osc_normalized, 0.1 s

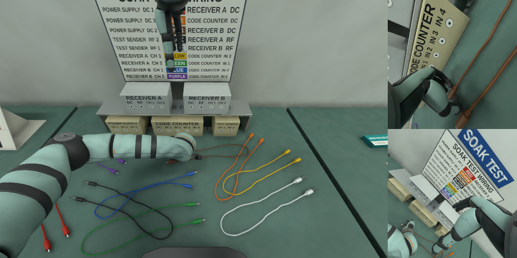R 466 42 432, 0 0 -100, 100 0 0, 81, tips 13 -10 103, 18 89 104, 3 90 105. L 518 101 0, -5 34 -94, -99 -16 0, 11, tips 14 -23 90, 14 -56 91, 5 -37 62. Base. Head 0 39. Camera 153 0 552, 68 0 -74, 0 -100 0

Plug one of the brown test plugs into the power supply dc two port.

[0.000, 0.000, 0.000, 0.000, 0.000, 0.000, -1.00, 0.000, 0.000, 0.000, 0.000, 0.000, 0.000, 0.000, 0.000, 0.000, 0.000, 0.000, 0.008, 0.000, 0.000, 0.000, 0.82, -0.001, -0.031, 0.000, 0.003, 0.033, 0.001, 0.000, 0.000, 0.000, 0.000, 0.000, 0.000, 0.000, 0.000]
